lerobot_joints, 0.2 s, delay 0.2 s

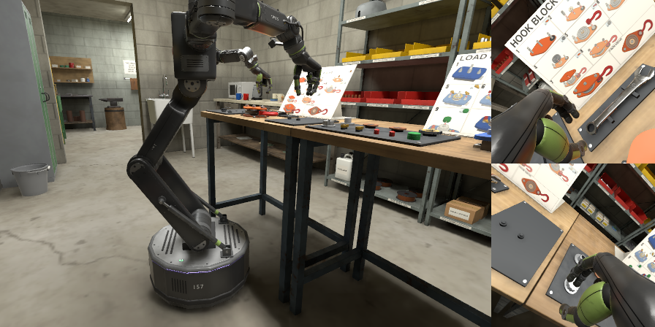R joints 90 84 -93 127 74 -53 24, 414 -293 994, 0 0 -100, 92 40 0, 36, tips 15 21 124, 24 72 125, 6 72 125, -10 40 66, -21 39 60. L joints 80 85 -83 140 52 -75 71, 379 314 994, 0 0 -100, -98 -20 0, 36, tips 15 -21 124, 24 -73 125, 6 -72 125, -10 -40 66, -22 -39 59. Torso joints 444. Base. Camera 73 -1272 996, 12 96 -26, 99 -13 1
{"right_j1.pos": 90.5, "right_j2.pos": 83.9, "right_j3.pos": -93.4, "right_j4.pos": 126.6, "right_j5.pos": 73.7, "right_j6.pos": -52.8, "right_j7.pos": 24.5, "right_grip.pos": 38, "right_thumb_x.pos": 15.0, "right_thumb_y.pos": 21.1, "right_thumb_z.pos": 124.5, "right_index_x.pos": 23.6, "right_index_y.pos": 72.4, "right_index_z.pos": 125.5, "right_middle_x.pos": 6.2, "right_middle_y.pos": 72.0, "right_middle_z.pos": 125.3, "right_ring_x.pos": -9.7, "right_ring_y.pos": 40.1, "right_ring_z.pos": 66.2, "right_little_x.pos": -21.4, "right_little_y.pos": 39.1, "right_little_z.pos": 59.7, "left_j1.pos": 79.9, "left_j2.pos": 85.3, "left_j3.pos": -82.9, "left_j4.pos": 139.6, "left_j5.pos": 52.3, "left_j6.pos": -74.6, "left_j7.pos": 71.3, "left_grip.pos": 38, "left_thumb_x.pos": 15.2, "left_thumb_y.pos": -21.1, "left_thumb_z.pos": 124.4, "left_index_x.pos": 23.9, "left_index_y.pos": -72.6, "left_index_z.pos": 125.1, "left_middle_x.pos": 6.1, "left_middle_y.pos": -72.2, "left_middle_z.pos": 125.4, "left_ring_x.pos": -9.6, "left_ring_y.pos": -39.9, "left_ring_z.pos": 66.2, "left_little_x.pos": -21.5, "left_little_y.pos": -39.4, "left_little_z.pos": 59.1, "t1.pos": 444.0, "forward.pos": 0.0, "left.pos": 0.0, "turn_left.pos": 0.0}

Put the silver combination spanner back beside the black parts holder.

{"right_j1.pos": 90.2, "right_j2.pos": 83.7, "right_j3.pos": -93.6, "right_j4.pos": 126.5, "right_j5.pos": 73.3, "right_j6.pos": -52.6, "right_j7.pos": 24.6, "right_grip.pos": 38, "right_thumb_x.pos": 15.0, "right_thumb_y.pos": 21.1, "right_thumb_z.pos": 124.5, "right_index_x.pos": 23.6, "right_index_y.pos": 72.4, "right_index_z.pos": 125.4, "right_middle_x.pos": 6.1, "right_middle_y.pos": 72.1, "right_middle_z.pos": 125.2, "right_ring_x.pos": -9.9, "right_ring_y.pos": 40.2, "right_ring_z.pos": 65.9, "right_little_x.pos": -20.8, "right_little_y.pos": 39.4, "right_little_z.pos": 59.4, "left_j1.pos": 84.8, "left_j2.pos": 109.6, "left_j3.pos": -85.5, "left_j4.pos": 136.6, "left_j5.pos": 73.5, "left_j6.pos": -55.1, "left_j7.pos": 29.8, "left_grip.pos": 38, "left_thumb_x.pos": 15.2, "left_thumb_y.pos": -20.6, "left_thumb_z.pos": 124.5, "left_index_x.pos": 23.9, "left_index_y.pos": -72.7, "left_index_z.pos": 125.0, "left_middle_x.pos": 6.1, "left_middle_y.pos": -71.8, "left_middle_z.pos": 125.5, "left_ring_x.pos": -9.7, "left_ring_y.pos": -39.9, "left_ring_z.pos": 66.3, "left_little_x.pos": -21.4, "left_little_y.pos": -39.4, "left_little_z.pos": 59.1, "t1.pos": 445.9, "forward.pos": -0.2, "left.pos": 0.0, "turn_left.pos": 0.0}
